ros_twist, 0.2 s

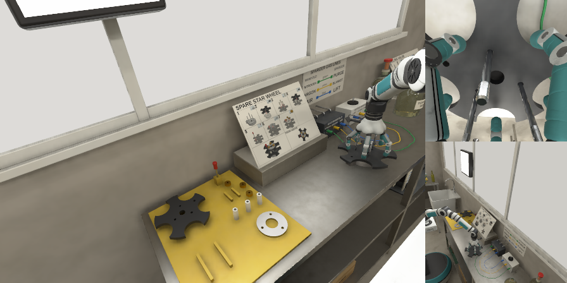R 481 -539 888, 0 1 -100, -79 -61 0, 134, tips 0 -69 147, 72 -23 147, 48 66 147, -43 60 147, -72 -23 147. Base. Camera 105 424 1489, 78 -39 -48, -52 -84 -16

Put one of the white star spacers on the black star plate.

twist: {linear: {x: -0.002, y: 0.005, z: 0.185}, angular: {x: 0.00, y: 0.00, z: 0.00}}
gripper: {position: 0.125}
thumb: {thumb_x: 0.000, thumb_y: 0.000, thumb_z: 0.000}
index: {index_x: -0.035, index_y: 0.011, index_z: 0.001}
middle: {middle_x: 0.000, middle_y: 0.000, middle_z: 0.000}
ring: {ring_x: 0.020, ring_y: -0.027, ring_z: 0.004}
little: {little_x: 0.036, little_y: 0.012, little_z: 0.001}
cmd_vel: {linear: {x: 0.000, y: 0.000}, angular: {z: 0.00}}
